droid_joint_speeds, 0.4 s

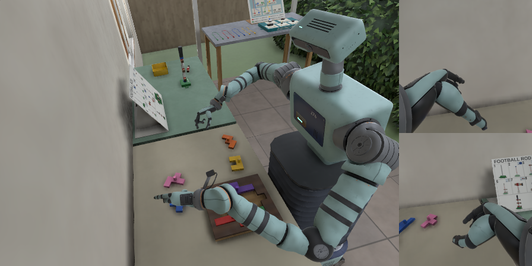R joints -8 70 4 130 54 -39 99, 449 -301 131, 33 69 -64, 90 -43 0, 20, tips 13 17 105, 13 62 105, 5 36 63. L joints 46 30 -24 96 35 -48 79, 655 78 174, 41 -67 -62, -90 -20 -38, 60, tips 13 11 103, 13 -88 104, 5 -37 63. Torso joints 203. Base. Camera 607 590 848, -12 -76 -64, -97 23 -10

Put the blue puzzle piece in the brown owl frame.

[0.00, 0.00, 0.00, 0.00, 0.00, 0.00, 0.00, 0.75, 0.000, 0.000, 0.000, 0.000, 0.000, 0.000, 0.000, 0.000, 0.000, -0.03, -0.17, -0.06, -0.12, 0.50, -0.37, 0.36, 0.25, 0.000, 0.000, 0.000, 0.000, 0.000, 0.000, 0.000, 0.000, 0.000, 0.000, 0.000, 0.000, 0.000]
